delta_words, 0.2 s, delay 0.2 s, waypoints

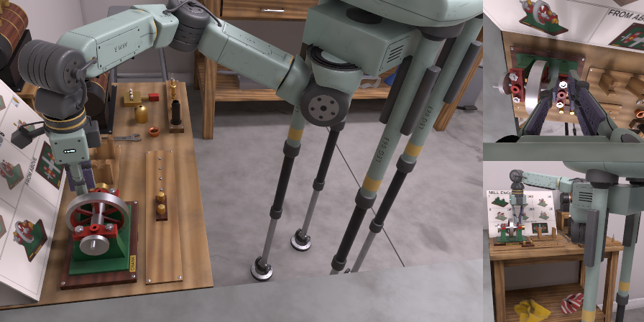R -248 548 531, 0 100 0, -31 0 95, 17. Base. Camera 666, 6 65 76, 100 -9 0

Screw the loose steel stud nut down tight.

R near 2 ccw 10 B500500500
